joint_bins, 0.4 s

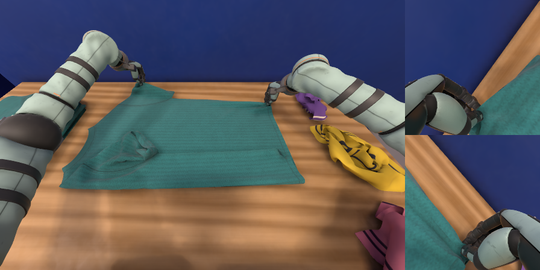R joints 77 64 -49 91 81 -82 67, 671 -261 849, 0 0 -100, 100 1 0, 0, tips 15 39 101, 18 49 105, 5 44 103. L joints 86 44 -36 50 81 -80 29, 771 261 872, 0 0 -100, -98 19 0, 0, tips 14 -39 101, 18 -50 105, 3 -46 104. Torso joints 127. Base. Head 0 36. Camera 232 0 1221, 60 0 -80, 0 -100 0

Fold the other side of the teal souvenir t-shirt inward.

128 132 129 133 133 126 127 0 128 128 128 128 128 128 128 128 128 127 139 132 150 139 110 141 0 128 128 128 128 128 128 128 128 128 128 128 128 128 128 128
